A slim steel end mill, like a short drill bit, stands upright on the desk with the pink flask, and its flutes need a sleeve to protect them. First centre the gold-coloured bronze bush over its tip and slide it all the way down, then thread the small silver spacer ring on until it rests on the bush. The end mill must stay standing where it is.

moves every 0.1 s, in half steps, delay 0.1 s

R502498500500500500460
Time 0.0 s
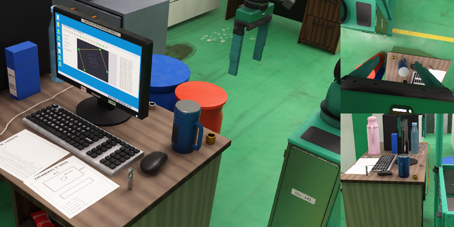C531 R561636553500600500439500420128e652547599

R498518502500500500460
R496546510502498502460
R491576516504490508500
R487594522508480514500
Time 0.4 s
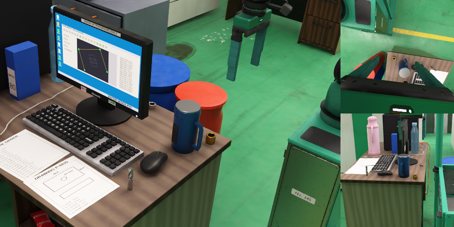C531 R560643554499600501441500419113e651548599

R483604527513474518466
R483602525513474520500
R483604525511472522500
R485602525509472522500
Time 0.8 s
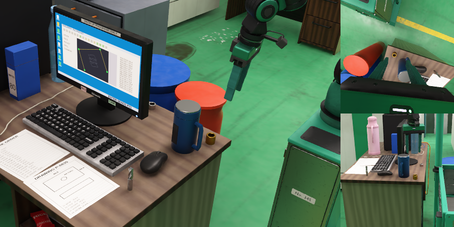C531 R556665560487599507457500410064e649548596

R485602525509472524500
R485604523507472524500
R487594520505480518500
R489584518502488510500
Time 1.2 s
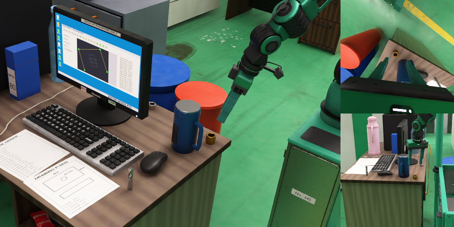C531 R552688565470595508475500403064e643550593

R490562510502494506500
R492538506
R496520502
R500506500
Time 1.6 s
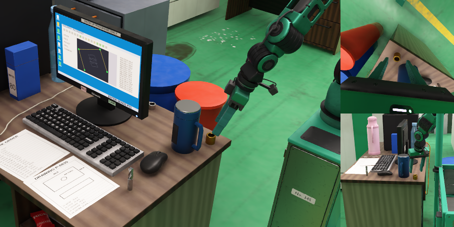C531 R550700568466594507479500402064e635553590

hold
hold
hold
hold
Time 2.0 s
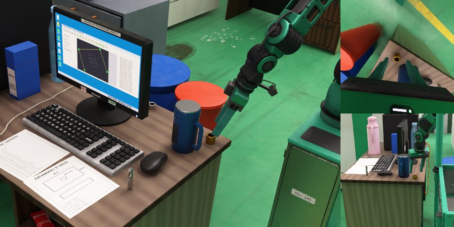C531 R550700568466594507479500402064e634554589

hold
R502498496
hold
hold
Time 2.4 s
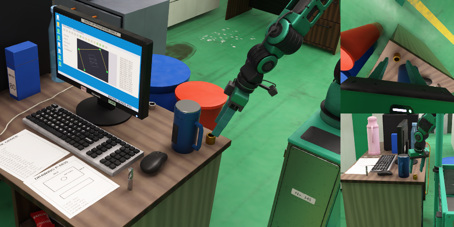C531 R550700567466594507479500402064e634554589

R500502498
R494520500
R486538502e447526482
R482544503
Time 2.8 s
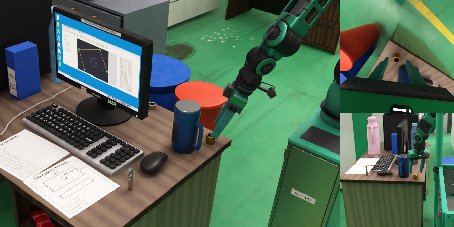C531 R549703568467594507479500402064e632555588

R486540500
R490532500
R494522498
R498510500
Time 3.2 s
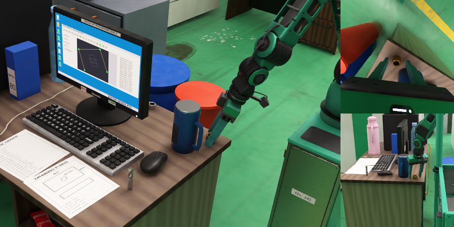C531 R546711568467594508479500402064e624559584

hold
R502500498
R502500498500500500460
R502498498500500500460
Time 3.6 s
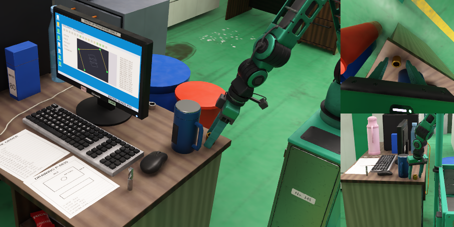C531 R545712568466594507479500402064e623560584

R502498498500500500460
R502498498500500500461
hold
hold
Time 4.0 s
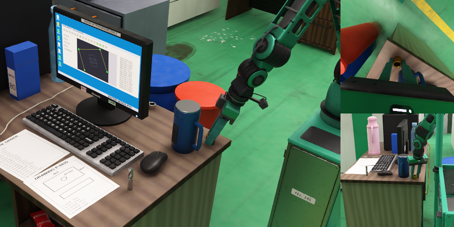C531 R545712568467594507479500402031e623560584

hold
R502500498500500500490
hold
hold
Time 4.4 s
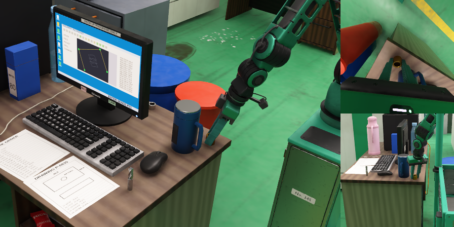C531 R545712568467594507479500402031e623560584

R508468494
R517438483
R529422459
R532430433
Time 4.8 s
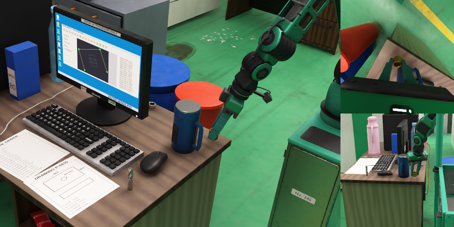C531 R548704566466594507479500402031e628557586

R527448409
R515468395
R492482390
R468488393
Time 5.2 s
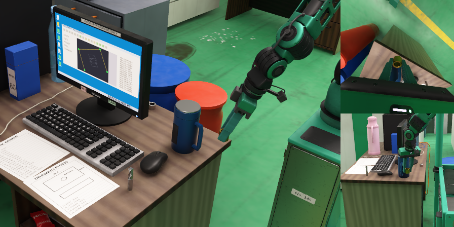C531 R552694546467594507479500402031e635554583

R445490408
R425488418
R412486431e441546456
R406484443
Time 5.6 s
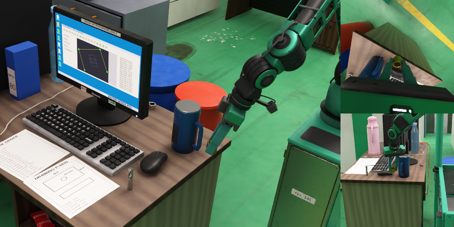C531 R539692527467594508479501402031e626562572

R402482451
R399480457
R397478459
R395478459
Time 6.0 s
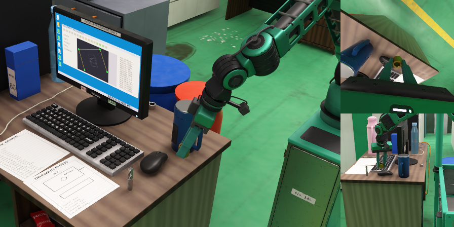C531 R520689518467594508479501402031e616572563

R397480459
R399480459
R409484463
R425488466
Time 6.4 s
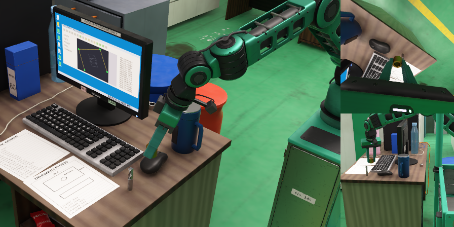C531 R495684508468594508479501402031e604587553

R449492476
R471496485
R490498492
R496502494
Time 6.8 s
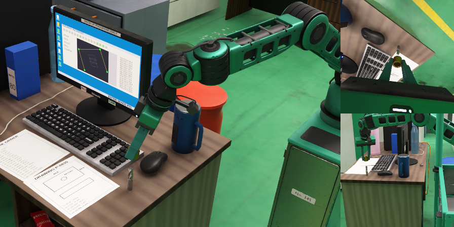C531 R485683504467594507479500402031e597600547

hold
hold
hold
hold
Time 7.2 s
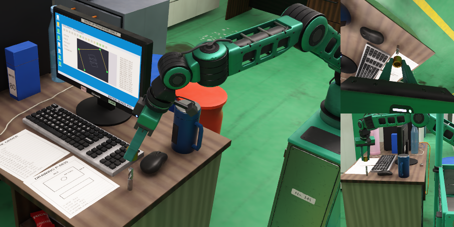C531 R485684503467594507479500402031e596602547

hold
hold
hold
R502498500
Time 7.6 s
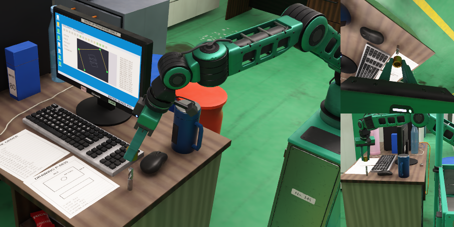C531 R485684503467594507479500402031e596602547

hold
hold
hold
R502514502
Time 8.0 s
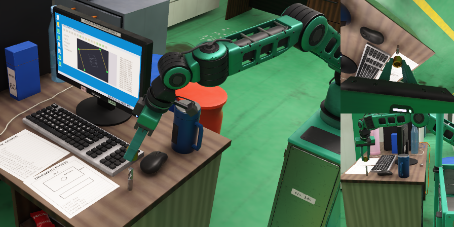C531 R485684503467594507479500402031e596601547

R502532504
R502536504
R502530502
R502524500
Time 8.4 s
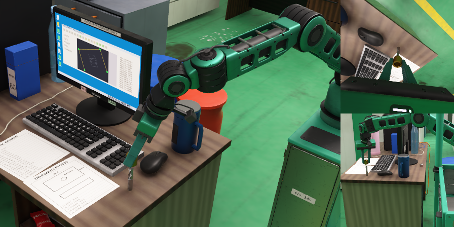C531 R484690504467594507479500402031e595602547

R502522498
R502520498
R502524500
R502532500
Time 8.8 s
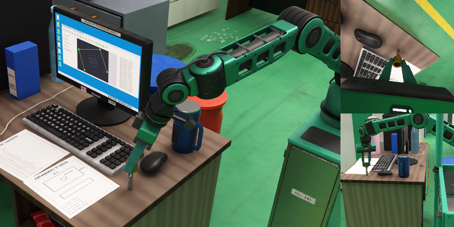C531 R484695504467594507479500402031e594604547

R502538498
R502542498
R502544498
R502540500
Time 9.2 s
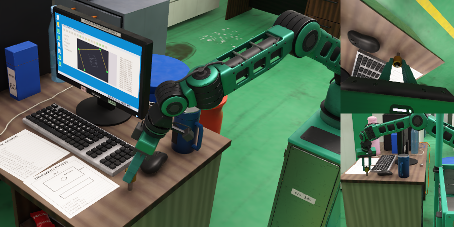C531 R484704504467594507479500402031e593606547

R502536500
R502526500
R502516498
R502506498
